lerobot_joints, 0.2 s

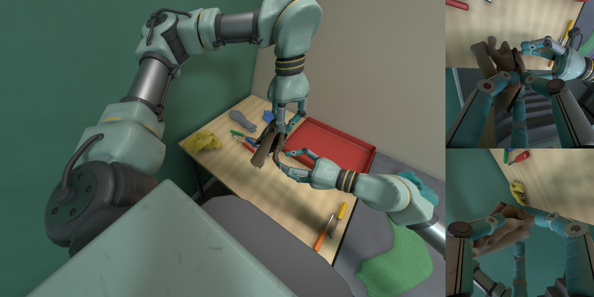R joints 62 36 -75 114 -102 40 28, 440 66 165, 5 91 -42, -88 -16 -45, 49, tips 0 -33 147, 28 16 147, -28 16 147. L joints 108 40 -88 108 -98 101 -15, 448 117 295, -2 -26 -96, 59 -78 20, 1, tips 0 9 148, 8 -4 148, -7 -5 148. Torso joints 359. Base. Camera 85 49 589, 49 41 -77, 64 -77 0
{"right_j1.pos": 61.8, "right_j2.pos": 35.8, "right_j3.pos": -74.8, "right_j4.pos": 114.4, "right_j5.pos": -101.7, "right_j6.pos": 39.9, "right_j7.pos": 27.8, "right_grip.pos": 35, "right_thumb_x.pos": 0.0, "right_thumb_y.pos": -32.6, "right_thumb_z.pos": 147.1, "right_index_x.pos": 28.1, "right_index_y.pos": 16.3, "right_index_z.pos": 146.8, "right_middle_x.pos": -28.4, "right_middle_y.pos": 16.2, "right_middle_z.pos": 146.7, "left_j1.pos": 107.9, "left_j2.pos": 39.7, "left_j3.pos": -88.1, "left_j4.pos": 108.2, "left_j5.pos": -98.1, "left_j6.pos": 101.3, "left_j7.pos": -15.0, "left_grip.pos": 1, "left_thumb_x.pos": 0.0, "left_thumb_y.pos": 8.7, "left_thumb_z.pos": 147.5, "left_index_x.pos": 7.6, "left_index_y.pos": -4.1, "left_index_z.pos": 148.1, "left_middle_x.pos": -6.7, "left_middle_y.pos": -5.5, "left_middle_z.pos": 148.3, "t1.pos": 359.5, "forward.pos": 0.0, "left.pos": 0.0, "turn_left.pos": 0.0}

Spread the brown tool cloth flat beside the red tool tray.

{"right_j1.pos": 61.4, "right_j2.pos": 33.5, "right_j3.pos": -75.5, "right_j4.pos": 113.0, "right_j5.pos": -103.9, "right_j6.pos": 39.3, "right_j7.pos": 29.3, "right_grip.pos": 35, "right_thumb_x.pos": 0.0, "right_thumb_y.pos": -32.6, "right_thumb_z.pos": 147.1, "right_index_x.pos": 28.4, "right_index_y.pos": 16.5, "right_index_z.pos": 146.9, "right_middle_x.pos": -28.9, "right_middle_y.pos": 16.4, "right_middle_z.pos": 146.8, "left_j1.pos": 107.9, "left_j2.pos": 39.7, "left_j3.pos": -88.1, "left_j4.pos": 108.3, "left_j5.pos": -98.2, "left_j6.pos": 101.2, "left_j7.pos": -14.9, "left_grip.pos": 20, "left_thumb_x.pos": 0.0, "left_thumb_y.pos": -15.4, "left_thumb_z.pos": 132.1, "left_index_x.pos": -21.5, "left_index_y.pos": 12.7, "left_index_z.pos": 123.8, "left_middle_x.pos": 22.9, "left_middle_y.pos": 13.4, "left_middle_z.pos": 122.9, "t1.pos": 360.4, "forward.pos": 0.1, "left.pos": 0.1, "turn_left.pos": 0.0}
